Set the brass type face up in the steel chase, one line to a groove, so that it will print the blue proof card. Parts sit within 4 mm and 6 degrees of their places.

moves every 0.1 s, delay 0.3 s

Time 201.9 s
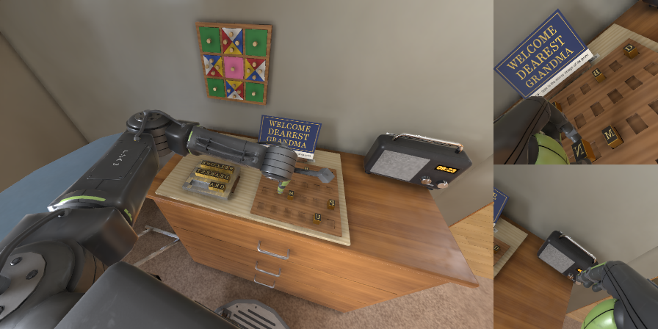C545 R611545295500600499540501592096t515488623i521606624m504606625r487607622l472604602e629535213 L522613341500600500472500404011t516473624i515438626m506455563r490458556l478459551e440558335 E524545

L450498508
L451499507
L451499507501500501500
L451499507
L452499507
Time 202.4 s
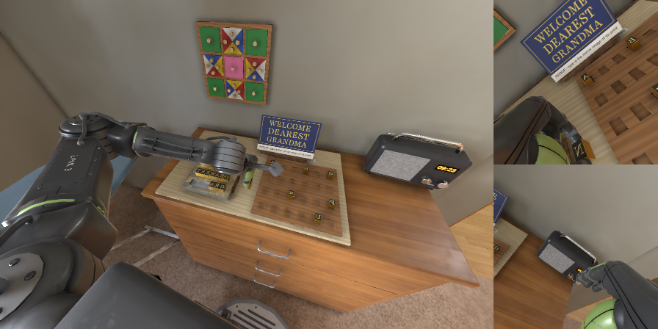C545 R611545295500600499540501592096t515488623i521606624m504606625r487607622l472604602e629535213 L496613345500600499472500404011t516473624i515438626m506455563r490458556l478459551e412556326 E524545

L455500506
L460500506
L468502505
L476503503
L484504501
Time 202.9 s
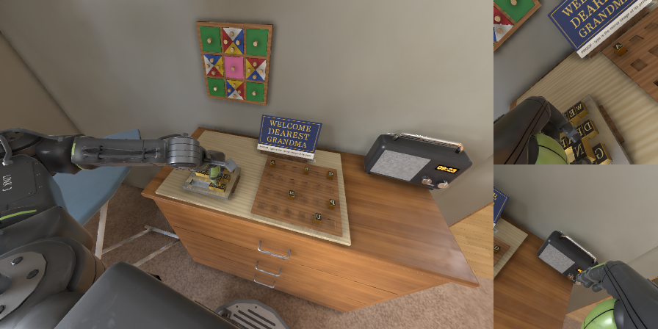C545 R611545295500600499540501592096t515488623i521606624m504606625r487607622l472604602e630535213 L472613349500600500472500404011t516473624i515438626m506455563r490458556l478459551e390555308 E524545

L490503501
hold
hold
hold
hold
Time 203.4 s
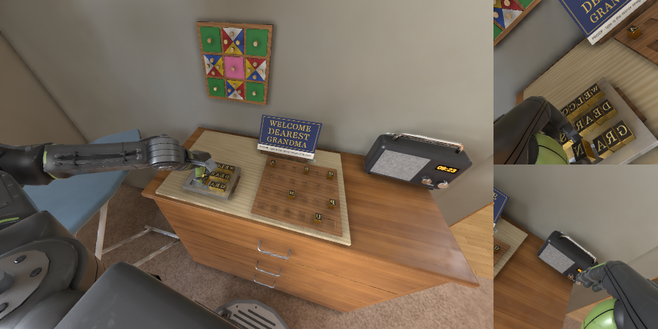C545 R611545295500600499540501592096t515488623i521606624m504606625r487607622l472604602e630535214 L464615350500600500472500404011t516473624i515438626m506455563r490458556l478459551e385555301 E524545

hold
hold
L501499498
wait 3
L500499500
L500500502
L500502502499500500500
L500503500
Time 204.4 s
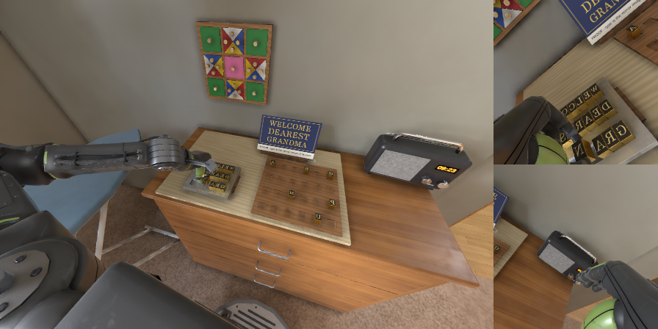C545 R611545295500600499540501592096t515488623i521606624m504606625r487607622l472604602e630535214 L464615350500600500472500404011t516473624i515438626m506455563r490458556l478459551e385555301 E524545

L500504499
L500505499
L500505499
L499504499
L499504499
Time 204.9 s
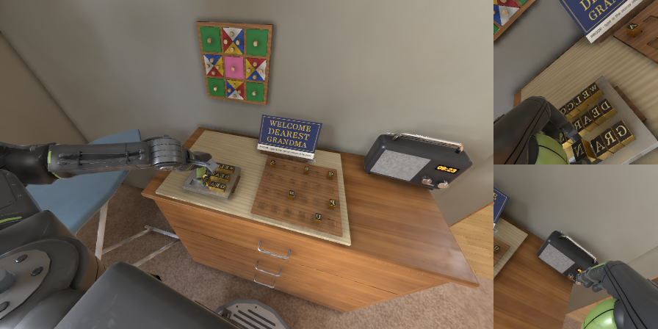C545 R611545295500600499540501592096t515488623i521606624m504606625r487607622l472604602e630535213 L464617351500600499472499404011t516473624i515438626m506455563r490458556l478459551e386555302 E524545

L499504499
L500504499
L501503499
L502503498
hold
